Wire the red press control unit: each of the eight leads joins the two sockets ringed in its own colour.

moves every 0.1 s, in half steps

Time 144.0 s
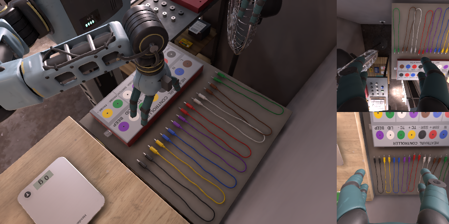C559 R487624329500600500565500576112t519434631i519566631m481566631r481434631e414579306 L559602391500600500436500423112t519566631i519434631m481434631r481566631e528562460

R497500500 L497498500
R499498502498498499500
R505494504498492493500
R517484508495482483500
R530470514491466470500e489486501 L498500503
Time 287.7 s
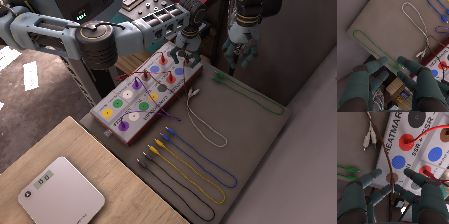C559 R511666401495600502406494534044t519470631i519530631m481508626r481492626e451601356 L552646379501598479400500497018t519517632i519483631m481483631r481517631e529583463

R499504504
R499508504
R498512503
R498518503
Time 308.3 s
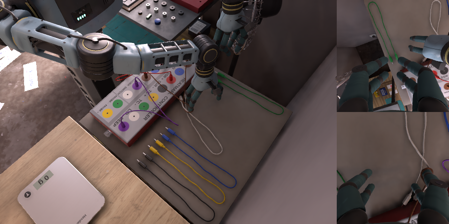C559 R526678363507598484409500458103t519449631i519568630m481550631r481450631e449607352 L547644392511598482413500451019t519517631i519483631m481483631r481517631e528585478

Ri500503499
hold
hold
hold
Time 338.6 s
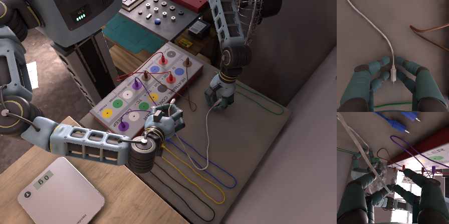C559 R495658339530550581405515526044t519470631i519530631m481508626r481492626e406616313 L537683361485598486432500574010t519513631i519486631m481485631r481517631e524604438

L499508502t500495500i500505500m500506500r500494500
Lt500495500i500505500m500505500
Lt500495500i500505500m500505500r500494500
Lt500495500i500505500m500501500r500493499
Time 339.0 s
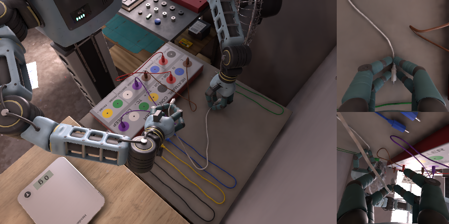C559 R495658339530550581405515526044t519470631i519530631m481508626r481492626e406616313 L537683361485598487432500573000t519508631i519491631m481489632r481516632e524604438

Lt500499500i500501500m500503499r500496499
Lt500497498i500505497m500507497r500491497
Lt500494496i500511494m500513494r500485494
R492494501492496501500 Lt500491495i500515492m500517492r500481492
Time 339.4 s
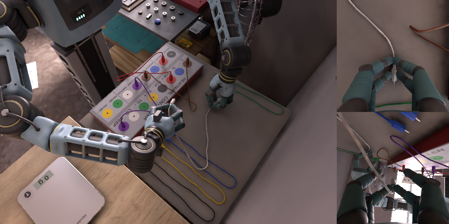C559 R495658339530550581405515526044t519470631i519530631m481508626r481492626e406616313 L537683361485598487432500573000t519506630i519493630m481491631r481515631e524604437

R479482501476486501500 Lt500497499i500505498m500507497r500490497
R462468503459476500500 L500502500t500499500i500502499m500504499r500493498
R447454506442466499500 L499496502t500500499
R434446509430462501500 L499480502t500499499m500504498e503486500
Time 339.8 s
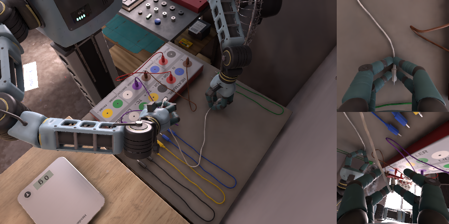C559 R489653339520568570402520509044t519470631i519530631m481508626r481492626e403609311 L537683361485598487432500573000t519506630i519493630m481491631r481515631e524604438

R429442512426458500500 L499462502e503472505
R425440514423458500500 L492434507493494502500e513458526
R425440517423456500500 L478412515483486505500e524452560
R425446520422456502500 L462400526471472507500
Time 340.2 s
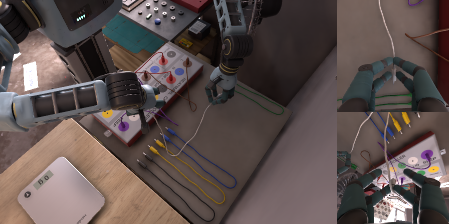C559 R476644340508592538404517477044t519470631i519530631m481508626r481492626e397596309 L536672361485597481429503570000t519507630i519493630m481490631r481514631e526598442

R427458521423456503500 L444404535457460512500
R434488522431460503500 L433412542446450516500i500503499
R448530517445468502500 L424420544441446519500
R463570511463478501500 L425430542444448519500
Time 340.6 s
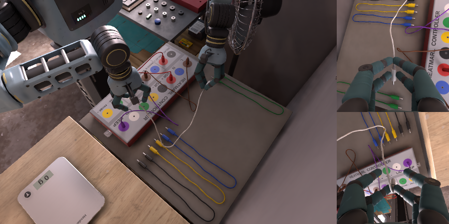C559 R466644342503600502412503453044t519470631i519530631m481508626r481492626e395589309 L526658367488585449412515545000t519507630i519493630m481490631r481514631e530591466

R479596507 L433442536451456517500
R490600502 L450460524464470512500
R496590502e507528498 L470478512
R497566500
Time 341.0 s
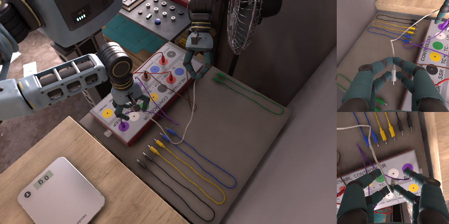C559 R465660342502600497413500450044t519470631i519530631m481508626r481492626e396594309 L518651370493573432405516526000t519507630i519493630m481490631r481514631e528590481

R497536500
L496498502
hold
hold
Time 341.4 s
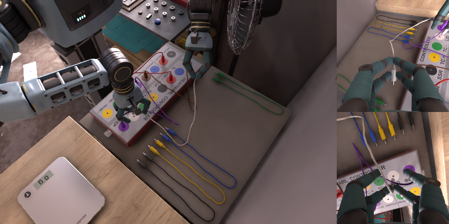C559 R465663342502600497413501450044t519470631i519530631m481508626r481492626e396595309 L518651371493573432405516526000t519507630i519493630m481490631r481514631e528591482

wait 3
L497500500
R498500499 L496500499
hold
hold
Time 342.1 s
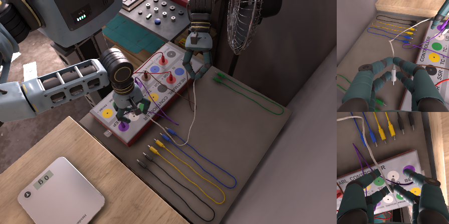C559 R465663342502600497413501450044t519470631i519530631m481508626r481492626e396595309 L518651370493573432405516526000t519507630i519493630m481490631r481514631e528591481

hold
hold
R496504502497500498500
R496508502495500496500
R496510502
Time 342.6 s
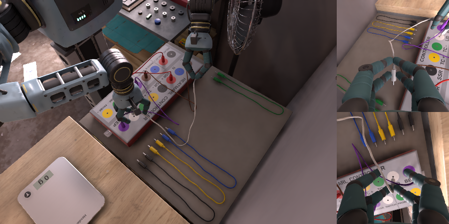C559 R464663342503600496413501450044t519470631i519530631m481508626r481492626e396595309 L518651370493573432405515526000t519507630i519493630m481490631r481514631e528591481

R499510502
R499510502
R499510502
hold
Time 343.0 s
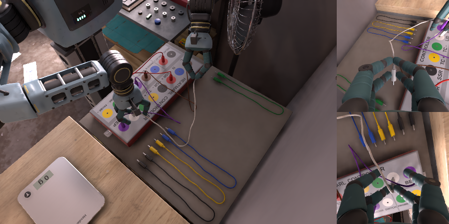C559 R464665342504600495413501450044t519470631i519530631m481508626r481492626e396596309 L518651370493573432405515526000t519507630i519493630m481490631r481514631e528591481

hold
hold
hold
R498508499
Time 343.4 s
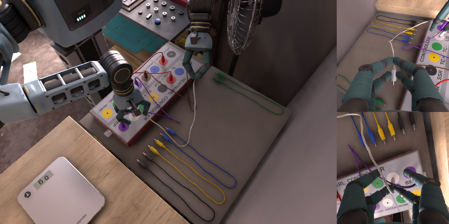C559 R464666342504600495413501450044t519470631i519530631m481508626r481492626e396596309 L518651370493573432405516526000t519507630i519493630m481490631r481514631e528591481

R498514499
R497522500
R499524502
R499524502
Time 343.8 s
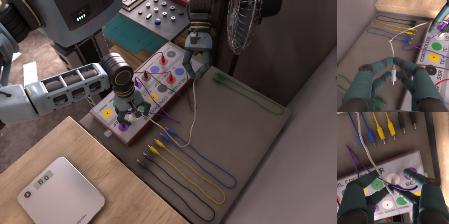C559 R464668342504600495413501450044t519470631i519530631m481508625r481492626e397597309 L518651370493573432405516526000t519507630i519493630m481490631r481514631e528591481

R497526500
hold
R498518499
hold
hold
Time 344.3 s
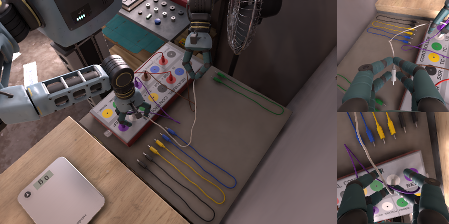C559 R465669342504600496413501450044t519470631i519530631m481508625r481492625e397598309 L518651370493573432405516526000t519507630i519493630m481490631r481514631e528591481

R497508500
R497502500
R497498500
R497496500
R497496500
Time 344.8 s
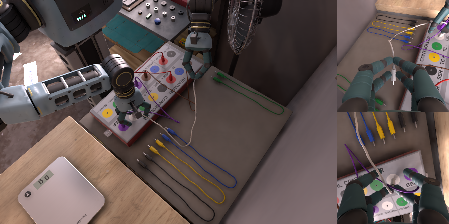C559 R465669342504600496413501450044t519470631i519530631m481508625r481492625e397598309 L518652370493573432405515526000t519507630i519493630m481490631r481514631e528591481

hold
hold
hold
Rm500511500r500489500
Rm500513502r500487502
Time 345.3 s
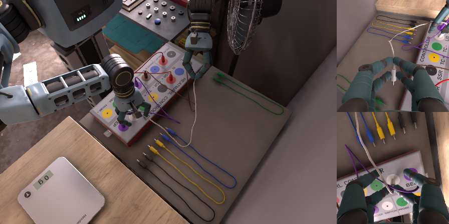C559 R464668342504600495413501450044t519470631i519530631m481509625r481491626e397598309 L518651370493573432405516526000t519507630i519493630m481490631r481514631e528591481

Rm500518505r500481505
Rm500520504r500480504
Rm500520503r500480503
Rm500521501r500479501
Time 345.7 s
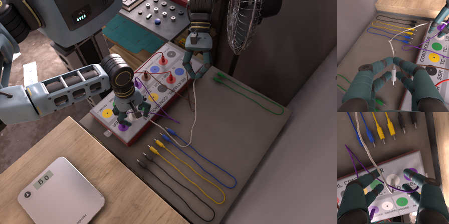C559 R464668342504600495413501450044t519470631i519530631m481531630r481469630e397598309 L518651370493573432405516526000t519507630i519493630m481490631r481514631e528591481

Rm500517501r500483501
Rm500512501
hold
hold
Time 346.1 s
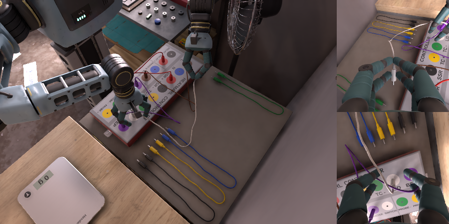C559 R464668342504600495413501450044t519470631i519530631m481548631r481452631e397598309 L518651370493573432405515526000t519507630i519493630m481490631r481514631e528591481

Rm500501500
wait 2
R499468502t500482500i500518500m500499500
R499434502t500480500i500521500m500502500r500497500
R499388502
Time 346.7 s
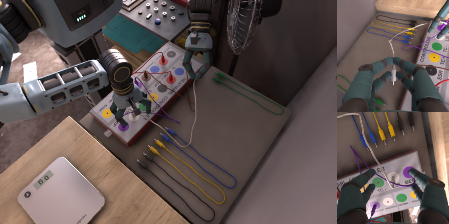C559 R465662342504600495413501450075t519453632i519545632m481549631r481451631e396596309 L518651370493573432405515527000t519507630i519493630m481490631r481514631e528591481

R502366501503502500500r500498500
R526372500520512501500
R556398501540522501500e523476506
R586442502560532502500e539504506
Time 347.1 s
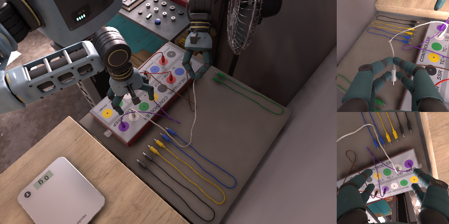C559 R468644342504600503411505455084t519450631i519550631m481550631r481450631e396590309 L518651370493573432405516526000t519507630i519493630m481490631r481514631e528590481

R603480503574538500500e551526507
R610508503580542500500
R613522506581544498500
R613526509581546498500
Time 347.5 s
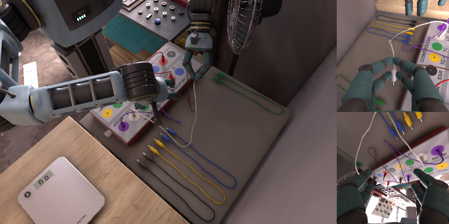C559 R488643344509587549403518485084t519450631i519550631m481550631r481450631e405595311 L518651370493573432405516526000t519507630i519493630m481490631r481514631e528590481

R613530516580546500500
R615536526580546500500
R615542538575544499500
R594548552557534499500
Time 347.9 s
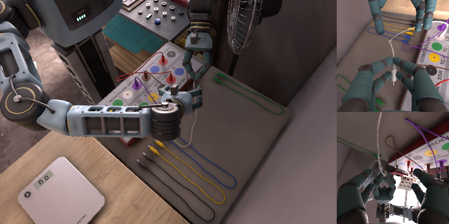C559 R505647348522562575403518514085t519450631i519550631m481550631r481450631e417608316 L518651370493573432405516526000t519507630i519493630m481490631r481514631e528590481

R565546562534522499500
R534534550
hold
hold
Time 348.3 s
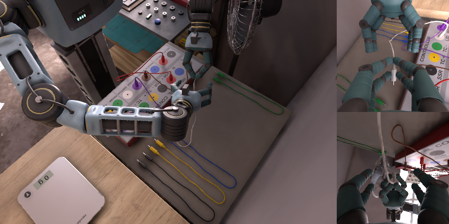C559 R514652357529550581404515526085t519450631i519550631m481550631r481450631e422615321 L518651370493573432405516526000t519507630i519493630m481490631r481514631e528590481

hold
hold
hold
R501512524t500501500i500499500m500498500r500502500
R508524545t500511500i500489500m500489500r500511500
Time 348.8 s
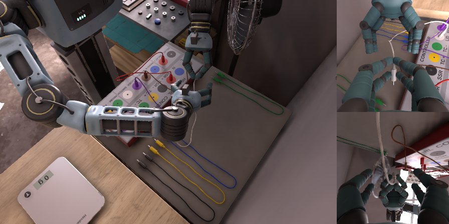C559 R515653357530550581405515526084t519450631i519550631m481550631r481450631e422616321 L518651370493573432405515526000t519507630i519493630m481490631r481514631e528590481

R509528553
R507522542t500503500i500494500m500494500r500506500
R503514525t500515498i500475497m500475497r500526497
Rt500505499i500492499m500492499r500508499
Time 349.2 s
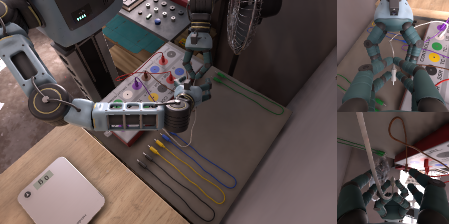C559 R516657365530550581405515526061t519461631i519538631m481537631r481463631e424618323 L518651370493573432405515526000t519507630i519493630m481490631r481514631e528590481

Rt500519496i500474494m500474494r500526494
Rt500494501i500509501m500510501r500490501
Rt500492501i500512501m500512501
hold
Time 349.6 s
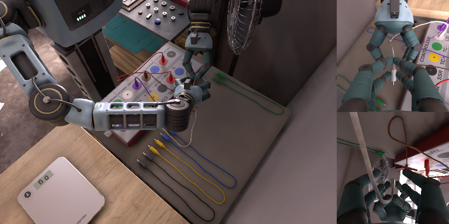C559 R516658365530550581405515526043t519468630i519527630m481527630r481473630e424618323 L518651370493573432405515526000t519507630i519493630m481490631r481514631e528590481

hold
hold
Rt500509500i500492500m500491500r500509500
Rm500488502r500513501
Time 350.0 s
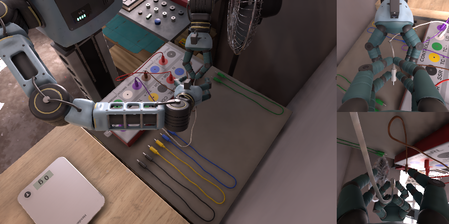C559 R516658365530550581405515526061t519461631i519538631m481538631r481462631e424618323 L518651370493573432405515526000t519507630i519493630m481490631r481514631e528590481

Rm500480497r500520497
Rm500480496r500520496
Rm500480494r500520494
Rm500481493r500519493
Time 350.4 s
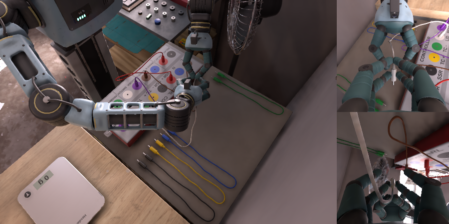C559 R516658365530550581405515526044t519470631i519530631m481514628r481486628e424618323 L518651370493573432405515526000t519507630i519493630m481490631r481514631e528590481

Rm500482491r500518491
Rm500483490r500517490
Rm500483490r500517490
hold
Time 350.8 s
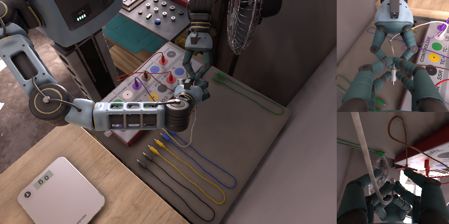C559 R516658365530550581405515526044t519470631i519530631m481508626r481492626e424618323 L518651370493573432405515527000t519507630i519493630m481490631r481514631e528590481

hold
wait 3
R494498501
hold
hold
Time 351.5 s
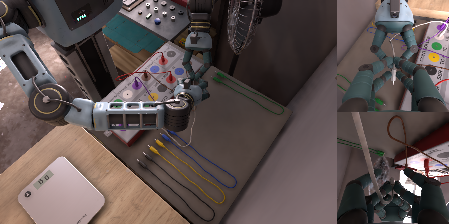C559 R516658365530550581405515526044t519470631i519530631m481508626r481492626e424618323 L518651370493573432405515527000t519507630i519494630m481490631r481514631e528590481

hold
R497498500 L498488512
L501474524502498501500t500501500i500499500m500502499r500496499
L505458535505494507500t500506501i500494501m500497500r500500499
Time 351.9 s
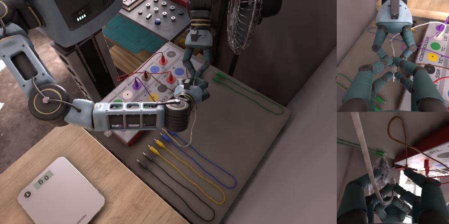C559 R516658365530550581405515526044t519470631i519530631m481508626r481492626e424618323 L518650372493573432405515526000t519507630i519493630m481493630r481511630e528590483

R492496501498498499500 L508450537509486515500t500510501i500490501m500491501r500505501
R467486499484494500500 L513456526519474531500m500491501r500506501
R436474500468486502500 L517466508531462545500e503474477
R399458498449478506500 L519480492537454556500e509470451
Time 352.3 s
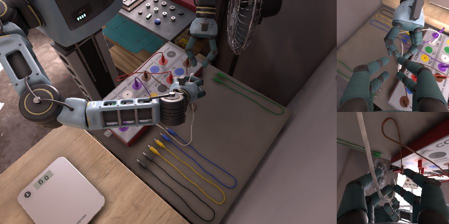C559 R510655365526559576403517520044t519470631i519530631m481508626r481492626e421615320 L521643377489579440401495511017t519517631i519484631m481484631r481516631e527588486

R370448499435470507500 L521486483541450558500e510474439
R354442501426466510500 L521492483539448560500
R347440506420464510500 L521494483541448558500
R347440508420464510500 L521498486539448560500
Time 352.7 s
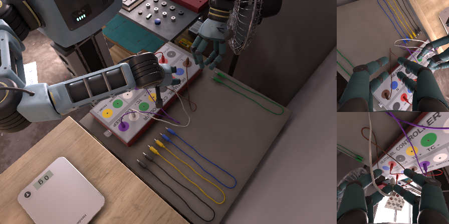C559 R490648364513583554401517499044t519470631i519530631m481508626r481492626e410599312 L524642374478585452408466482018t519517631i519483631m481483631r481517631e528585477

R349444510420464510500 L521500486541448561500
R353456511422466512500e473408504 L520502488539446560500
R360474511426468512500e487422510 L518502487541448558500
R388514508441474509500e501452511 L517504488541448558500
